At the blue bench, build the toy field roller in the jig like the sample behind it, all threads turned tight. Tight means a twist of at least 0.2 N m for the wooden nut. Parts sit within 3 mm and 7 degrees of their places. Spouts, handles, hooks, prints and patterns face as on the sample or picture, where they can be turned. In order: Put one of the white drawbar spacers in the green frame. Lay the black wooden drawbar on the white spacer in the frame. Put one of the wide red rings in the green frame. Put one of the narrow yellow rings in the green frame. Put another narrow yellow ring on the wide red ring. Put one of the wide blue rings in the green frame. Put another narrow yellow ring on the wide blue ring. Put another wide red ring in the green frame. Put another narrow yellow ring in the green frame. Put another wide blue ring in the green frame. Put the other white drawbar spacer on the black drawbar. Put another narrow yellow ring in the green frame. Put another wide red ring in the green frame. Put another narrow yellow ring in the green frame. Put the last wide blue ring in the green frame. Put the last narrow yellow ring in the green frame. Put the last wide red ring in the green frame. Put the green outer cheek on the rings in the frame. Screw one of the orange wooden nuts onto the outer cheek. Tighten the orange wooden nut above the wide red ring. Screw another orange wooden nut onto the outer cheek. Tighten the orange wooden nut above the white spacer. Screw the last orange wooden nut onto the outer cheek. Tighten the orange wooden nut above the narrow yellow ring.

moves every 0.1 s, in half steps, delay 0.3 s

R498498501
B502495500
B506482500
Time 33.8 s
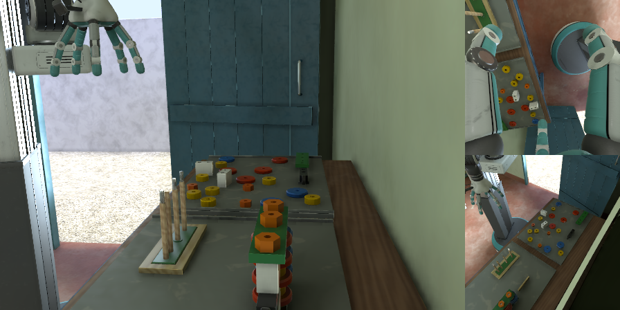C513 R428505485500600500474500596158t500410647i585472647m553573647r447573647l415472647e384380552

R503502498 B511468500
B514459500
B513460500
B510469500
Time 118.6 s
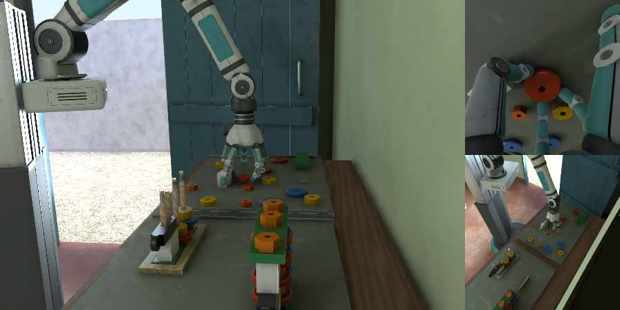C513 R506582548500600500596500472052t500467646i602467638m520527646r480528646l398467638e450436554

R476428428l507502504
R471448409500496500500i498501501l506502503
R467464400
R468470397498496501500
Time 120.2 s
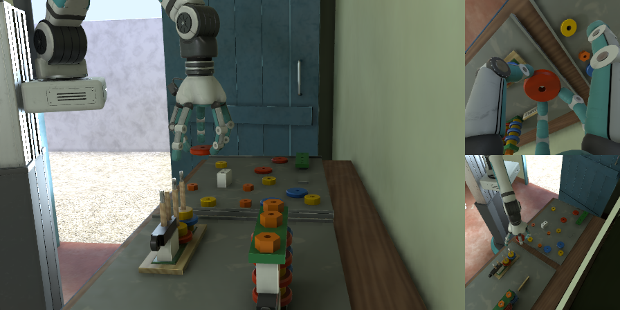C513 R481547469500600500598500483052t500466646i590471645m520527646r480528646l410471645e422421522

R467500407498496501500
R477506430
R485510457
R492506484497498499500
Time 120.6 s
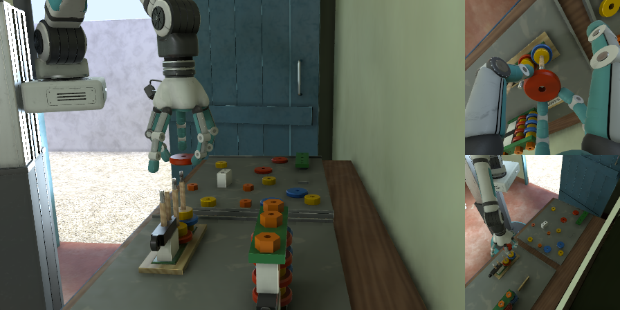C513 R474547446500600501599500486052t500466646i590471645m520527646r480528646l410471645e420427511

R498500497i499500500m496496499r505495498
hold
hold
R497510502
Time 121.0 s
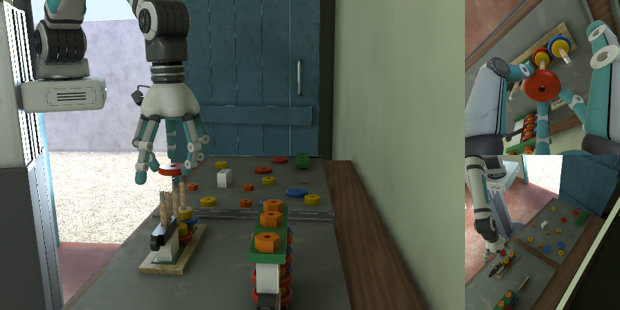C513 R472549440500600500599500487052t500466646i590471645m520527646r480528646l410471645e420430508

R498520504
R499526503
R499530503
R498540501
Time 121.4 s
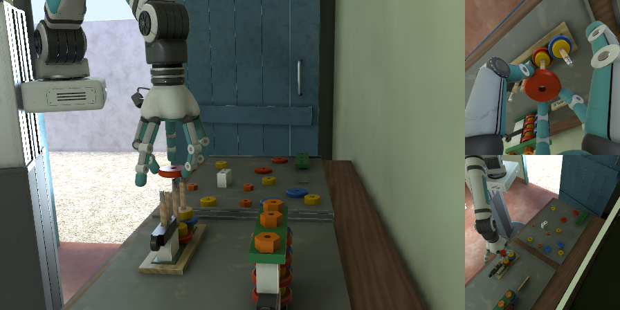C513 R472551440500600500599500487052t500467646i589471645m520527646r481528646l410471645e420431507

R498550501
R498562501
R497570502
R498560501
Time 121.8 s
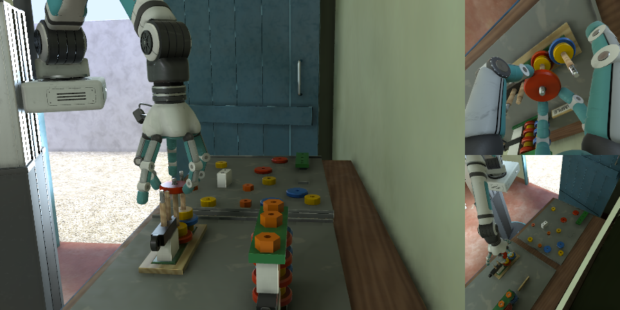C513 R472559440500600500599500487052t500467646i589471645m520527646r481528646l410471645e422434505

R498540501
R499518503
hold
R498498501
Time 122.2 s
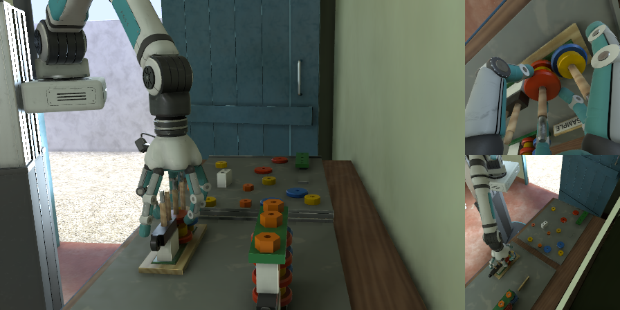C513 R472573440500600500599500487052t500467646i589471645m520527646r481528646l410471645e425442501

hold
R498498501t500505498m496497498r503496498
Rt500502500m499499500r501498500
R498500501t500499500m501500500r500501500
Rm501501500r500501500
R498496501t500499500r500501500
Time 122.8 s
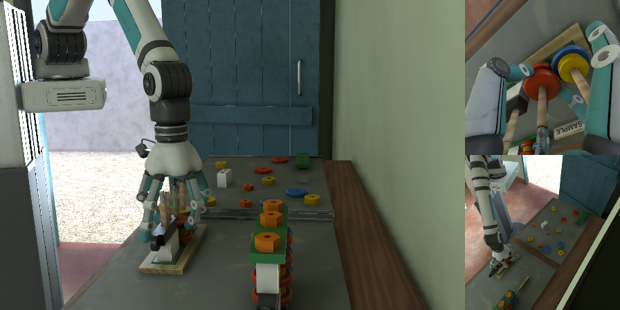C513 R472575440500600500599500487052t500467646i589471645m520528646r480528646l410471645e426443500

R499476503t500499500m501501500r499501500
R499452503t500497500i503499499m502503500r498502500l497499499
R497424502t500495500i510497495m503504500r497504500l490497495
R499404506i513496493m502504500r497503500l485495491
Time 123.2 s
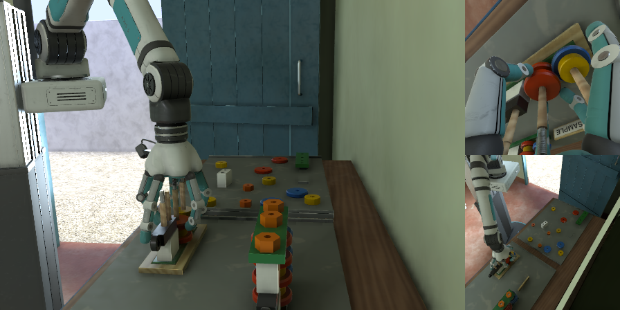C513 R472575440500600500599500487055t500465646i589471645m521529646r480529646l410471645e426443500

R507402519t500497500i513496492l487496492
R519414540i512496492r498501500l489496491
R531448568i510497492l492497493
R542482589i508497494l496499497
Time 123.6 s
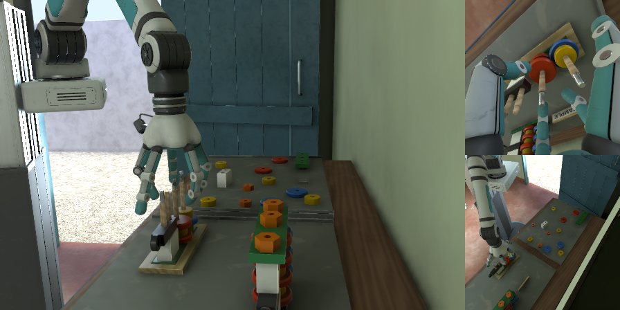C513 R472559441500600499599500487063t500460646i597469641m524532646r477533646l401468640e422434505

R549498599l498499498
R549500599i503499497l496499496
R547506600l496499496
R547510600502500499500
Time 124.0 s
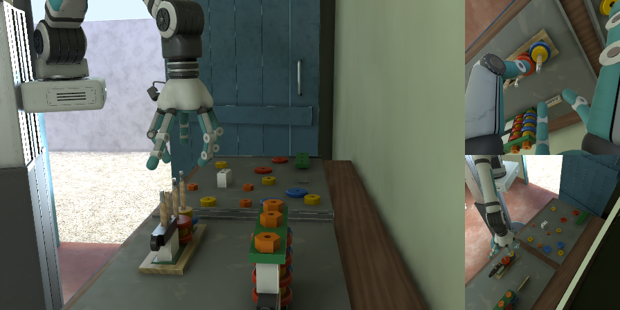C513 R480548457500600499599500487066t500459646i611464631m524533646r476533647l391465633e423424518

R546516599
R545522597
R544528595
R544532593
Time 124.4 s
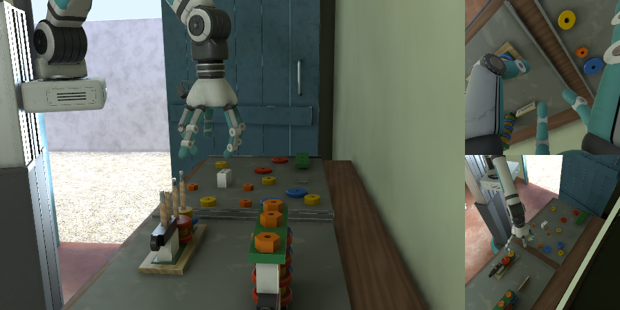C513 R492549479500600499599500487066t500459646i612463629m524533646r476533647l388464629e428422527

R543536594
R543538591
R543540591
R543540591
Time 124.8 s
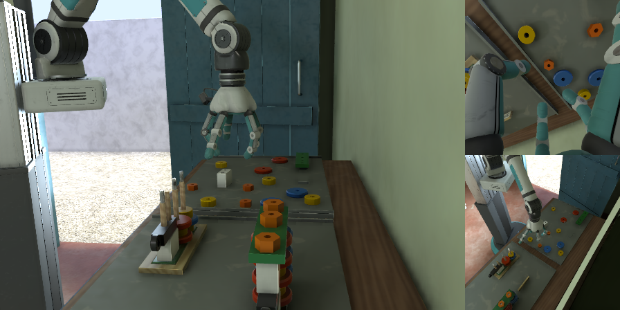C513 R502556500500600500599500487066t500459646i613463629m524533646r476533647l387463629e436425535

R543538591
R542540592
R541540587
R537540581
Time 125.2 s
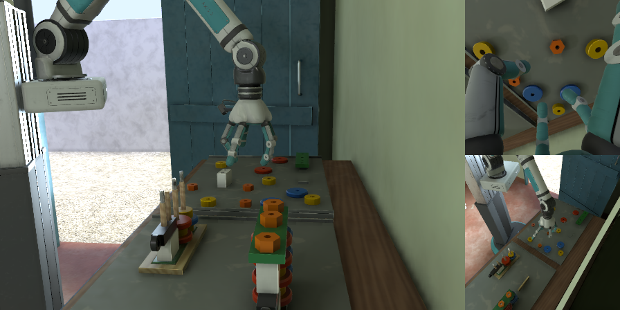C513 R511565518500600499599500487066t500459646i613463629m524533646r476533647l387463629e443429541

R528536558
R513530532
R505516511
hold
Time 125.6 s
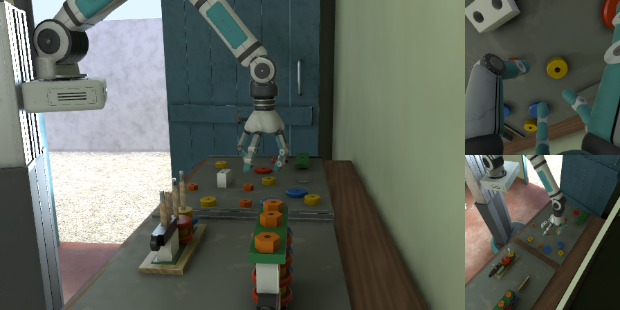C513 R520574538500600499599500487066t500459646i613463629m524533646r476533647l387463629e451437549

hold
R497498499
hold
hold
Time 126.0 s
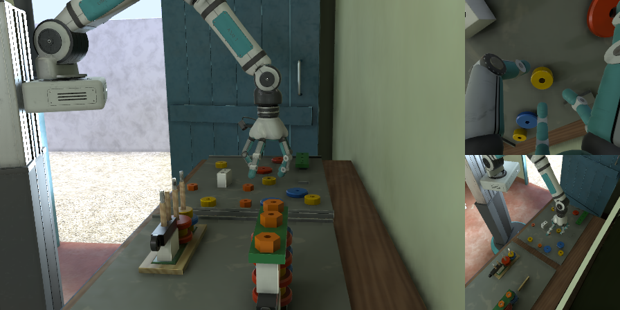C513 R522579542500600500599500487066t500459646i613463629m524533646r476533647l387463629e454441551

hold
R498498497
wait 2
R498498501
hold
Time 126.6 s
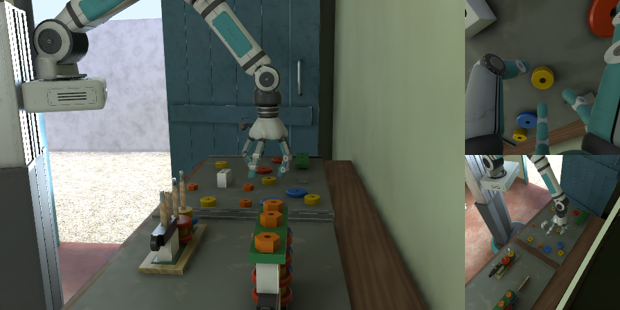C513 R522579542500600500599500487066t500459646i613463629m524533646r476533647l387463629e453441551

R498502501t500502500m498497500r502497500
R497510499t500506500m496495500r504495500
R497514499t500509500m494492500r506492500
R500516500t500510500m494491500r507491500
R500514500t500511500m493490500r507490500
R497510499m496494500r505494500
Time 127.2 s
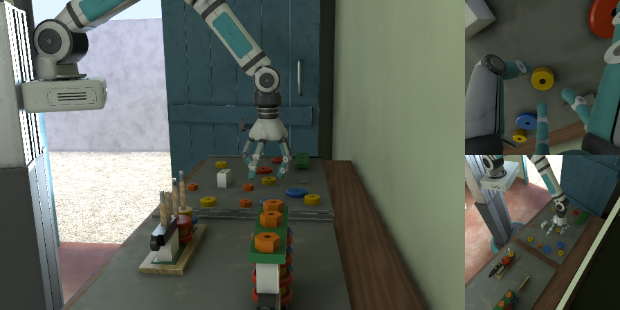C513 R522580542500600500599500487061t500461646i613463629m522531646r477531647l387463629e454442551

R497508499t500503499i499500501m498497499r502497499l502500502
R497508499t500506497i497501503m496495497r504495497l505501504
Rt500508496i494502505m495493496r504494496l506502505
Rt500507497i494502505m496494497r504494497l506502505
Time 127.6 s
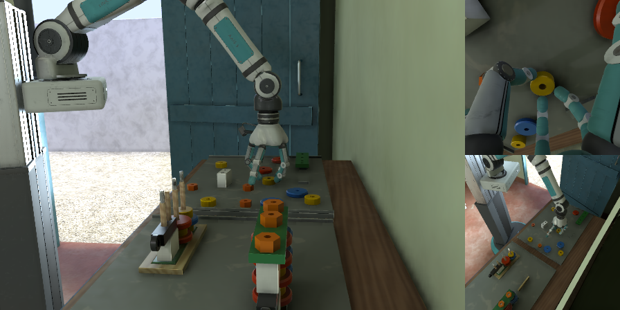C513 R522583542500600500599500487036t500474646i613463629m515521647r485521647l387463629e455444551

Ri494502505l506502505
Ri494502505l506502505
Ri494502504l506502504
Ri494502504l506502504
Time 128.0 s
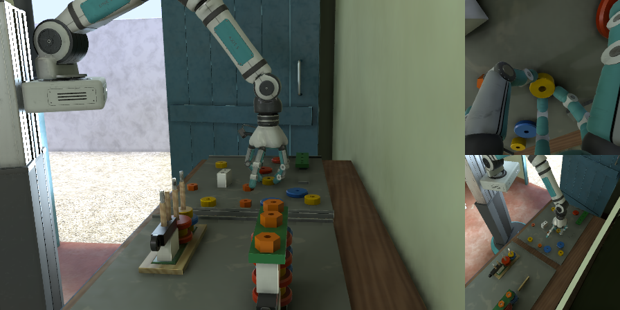C513 R522584542500600500599500487034t500475645i607465634m515520646r486520646l393465634e456445551

R497490499i494502504l506502504
R497470499i493502504l507502504
R491452482i493502504l507502504
R477442456i493502504l506502503
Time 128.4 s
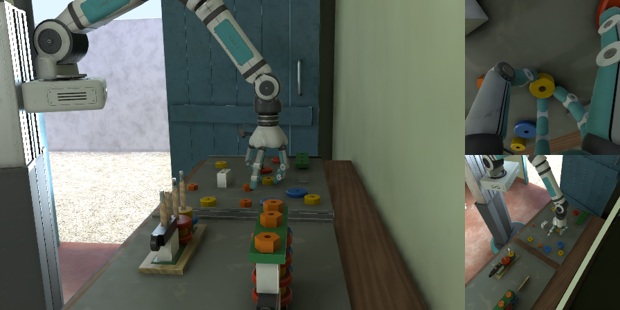C513 R522584542500600500599500487034t500475645i600467639m515520646r486520646l401468639e455444551

R464446433i495502503l505502503
R457456418
R455466410
R454468409
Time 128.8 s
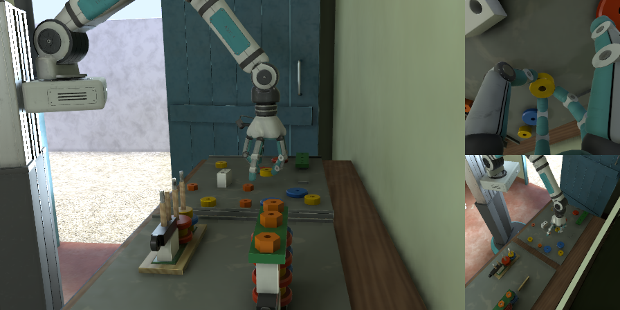C513 R519574535500600500599500487034t500475645i592470644m515520646r486520646l408470644e449435547

R453466411
R453464411
R455466410
R453466411
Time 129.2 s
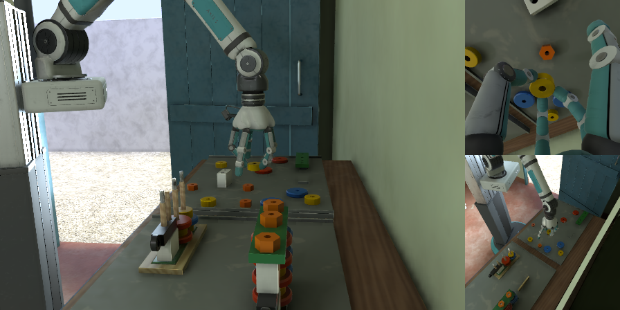C513 R509566516500600500599500487034t500475645i590471645m515520646r486520646l411471645e441429538

R453466411
R453466411
R455466410
R455466410
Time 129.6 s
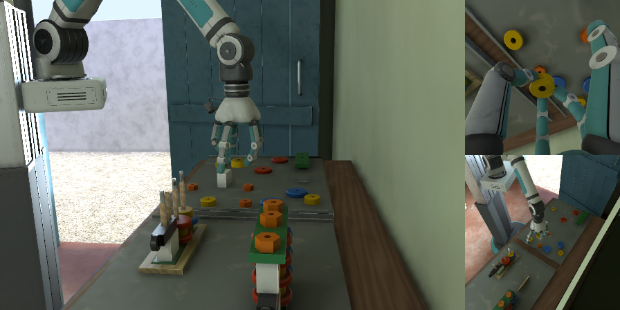C513 R501560498500600500599500487034t500475645i590471645m515520646r486520646l411471645e435426532

R453468411
R453470411
R452474410
R452480410
